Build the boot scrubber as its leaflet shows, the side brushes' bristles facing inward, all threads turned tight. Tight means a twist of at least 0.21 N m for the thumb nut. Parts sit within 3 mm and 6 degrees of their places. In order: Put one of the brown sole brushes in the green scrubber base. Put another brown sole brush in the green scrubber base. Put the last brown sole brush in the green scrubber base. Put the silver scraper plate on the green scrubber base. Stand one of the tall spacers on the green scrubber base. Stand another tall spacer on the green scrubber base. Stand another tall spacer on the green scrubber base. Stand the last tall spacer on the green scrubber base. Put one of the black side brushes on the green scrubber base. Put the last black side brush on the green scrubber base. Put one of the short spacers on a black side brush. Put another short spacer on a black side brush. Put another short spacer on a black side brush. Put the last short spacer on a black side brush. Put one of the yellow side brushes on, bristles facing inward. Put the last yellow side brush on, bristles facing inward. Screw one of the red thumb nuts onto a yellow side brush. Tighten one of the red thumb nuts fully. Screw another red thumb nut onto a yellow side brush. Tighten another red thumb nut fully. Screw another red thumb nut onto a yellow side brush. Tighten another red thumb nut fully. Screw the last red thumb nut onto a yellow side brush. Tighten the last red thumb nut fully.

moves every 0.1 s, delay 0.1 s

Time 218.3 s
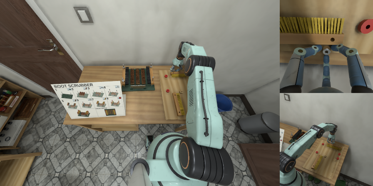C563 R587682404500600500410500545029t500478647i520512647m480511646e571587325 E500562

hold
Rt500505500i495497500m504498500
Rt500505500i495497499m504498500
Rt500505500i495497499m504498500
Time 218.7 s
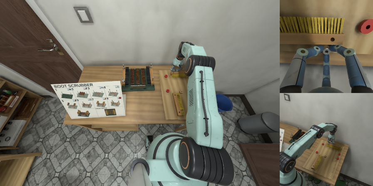C563 R587682404500600500410500545020t500483647i516509647m484509646e571587325 E500562

Rt500501499i497499499m501499499
Rt500504498i493496497m506497497
Rt500506496i490495494m508495495
Ri491495495
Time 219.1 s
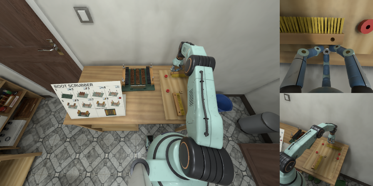C563 R587682404500600500410500544017t500484647i514508647m485509646e571587325 E500562

hold
Rm508497497
hold
hold
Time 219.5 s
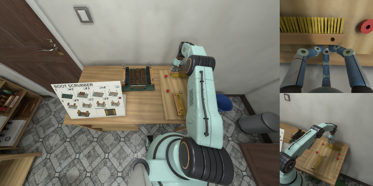C563 R587682404500600500410500544017t500484646i514508646m485508646e571587325 E500562

R500489500
R498476499
R493469495500501500500
R485470489499503500500
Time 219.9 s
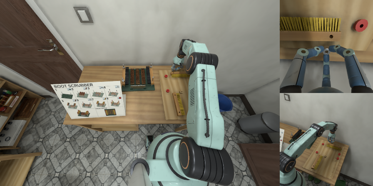C563 R586675404500600501411500545017t500484646i514508646m485509646e571583324 E500562

R475473482499504500500
R466477475500505500500
R462479472500506500500
R461480471499506500500
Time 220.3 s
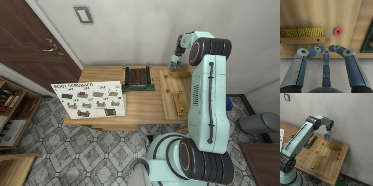C563 R574664395500600501414500551017t500484646i514508646m485509646e565563319 E500562

R462480472499506500500
R461480472499506501500
R461480473499506501500
R461480473499506500500
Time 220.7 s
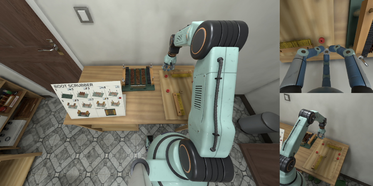C563 R557655383500600501419500558017t500484646i514508646m485509646e556546310 E500562

R462480472499506500500
R461480472499506501500
R462480473499506501500
R465482475499505501500
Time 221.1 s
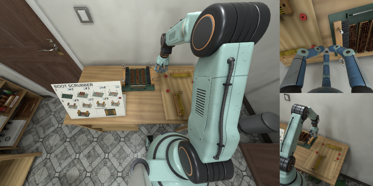C563 R540646370500600501425500566017t500484646i514508646m485509646e548534301 E500562

R472486480499504500500
R481491486500503500500
R490495493
hold
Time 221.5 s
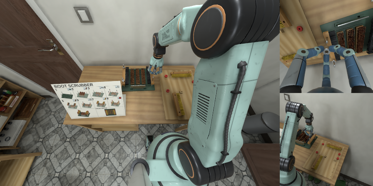C563 R529641363501600501428500570017t500484646i514508646m485509646e544528293 E500562

R500500501499500501500
hold
hold
hold
